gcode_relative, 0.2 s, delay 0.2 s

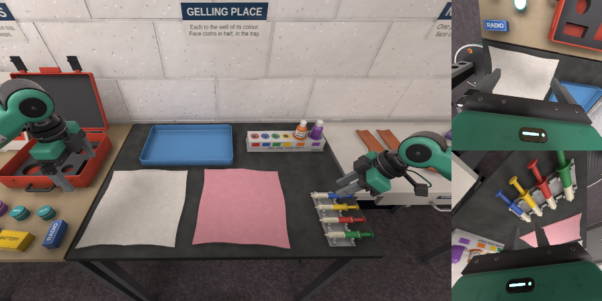R 489 -339 893, 16 42 -89, -91 41 4, 33. L 495 393 966, 0 0 -100, 100 1 0, 110. Base. Head 0 44. Camera 136 0 1386, 72 0 -70, 0 -100 0

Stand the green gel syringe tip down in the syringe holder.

T1 G91 G1 X-33.3 Y-5.5 Z-7.6 A0.8 B-0.7 C7.7 S30.0
